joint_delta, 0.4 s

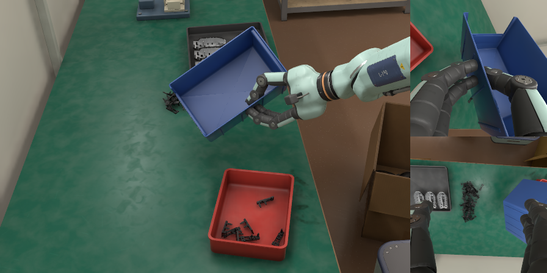R joints 4 27 5 71 -53 99 -118, 651 -355 411, 0 0 -100, 0 100 0, 152, tips 0 -92 177, 15 90 178, -15 90 178. L joints 10 54 37 120 34 -50 115, 692 -73 213, 73 -46 -51, 29 -47 84, 0, tips 0 11 176, 15 -10 177, -15 -11 177. Torso joints 530. Camera 802 884 884, 1 -79 -62, -100 3 -5

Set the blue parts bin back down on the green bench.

R500500500500500500500500 L322506370371650539318500t500478488i500511496m500516493
